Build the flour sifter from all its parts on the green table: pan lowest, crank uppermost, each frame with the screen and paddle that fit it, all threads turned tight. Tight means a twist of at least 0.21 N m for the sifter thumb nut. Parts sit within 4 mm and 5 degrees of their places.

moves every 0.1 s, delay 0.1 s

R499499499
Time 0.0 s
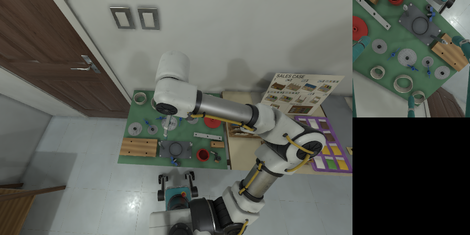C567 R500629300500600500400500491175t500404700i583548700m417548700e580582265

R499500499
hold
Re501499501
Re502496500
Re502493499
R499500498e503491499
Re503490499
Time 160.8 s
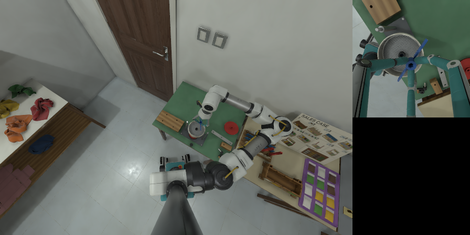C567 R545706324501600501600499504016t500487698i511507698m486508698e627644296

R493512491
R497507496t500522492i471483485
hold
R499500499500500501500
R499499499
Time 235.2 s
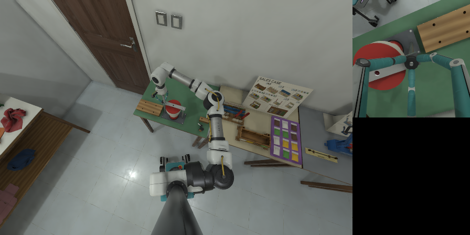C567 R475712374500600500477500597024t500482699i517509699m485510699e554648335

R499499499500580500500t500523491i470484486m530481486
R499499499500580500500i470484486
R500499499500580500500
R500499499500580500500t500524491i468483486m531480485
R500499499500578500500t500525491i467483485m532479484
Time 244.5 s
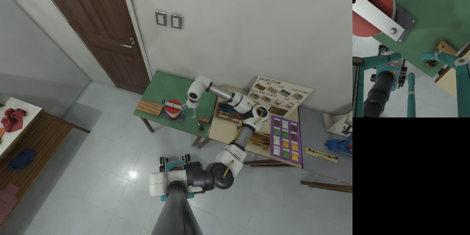C567 R530714346500600501597500477046t500470700i526515700m475515700e610650314

R550561474499507500500
R549562474500506500500
R548562475500506499500
R546561475500506499500
R539551478
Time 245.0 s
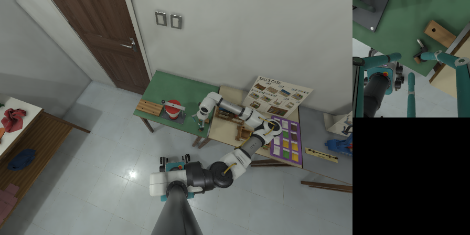C567 R551739336500600500595500469046t500470700i526515700m475515700e627659296

R531540483500503500500
R520525489500502500500
R511514493
R505506496
R501502498
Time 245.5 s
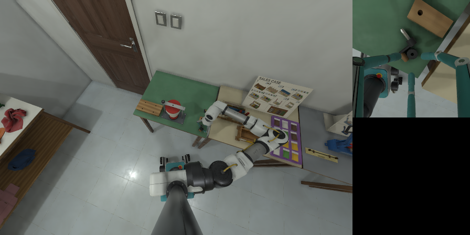C567 R561753331500600500594500465046t500470700i526515700m475515700e634663284

hold
hold
hold
R499507500t500506500i495497500m505497500
R499515501t500512500i490495500m510494500
R500522501t500513500i489494500m510494500
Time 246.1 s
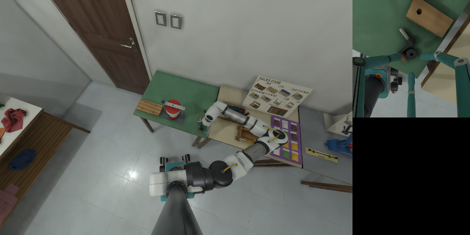C567 R561754331500600500594500465039t500474700i523513700m478513700e634663284

R500523501t500511500i489494500m510494500
R500520500t500509497i489494496m511493496
R499517500t500502500i499499500m501499500
R499511499t500504499i496498499m504498499
R499507499t500513496i485491494m515491494
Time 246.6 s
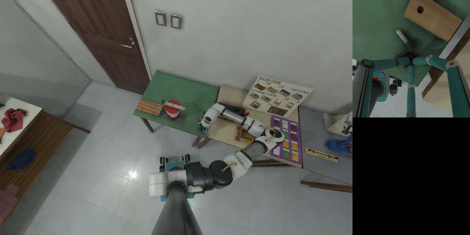C567 R562763332500600500594500465010t500489699i510506698m491506698e633666285

R499503499t500502500i498499500m502499500
Rt500495502i505503503m495503503
hold
Rt500495502
Rt500496501i504502501m496502501
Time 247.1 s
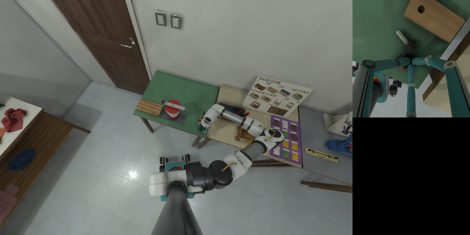C567 R562764332500600500594500465006t500490699i508505699m493504699e633666286

Ri504502501m496502501
Rt500496501i504502501m496502501
Rm496502501
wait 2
R501500498
R502500498
R503500497t500498501i502501501m498501501
R504500497t500501500i500500501m500501500
R505500497t500506498i493497498m507497498
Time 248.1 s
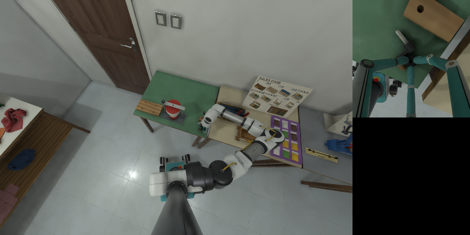C567 R562764332500600500594500465013t500487700i511506700m489506700e633666285

R506501496t500510496i488494495m512493495
R506500496t500507498i491495497m509494497
R506499496t500496502i505503502m496503502
R506499496m495503502
R506500497t500496501
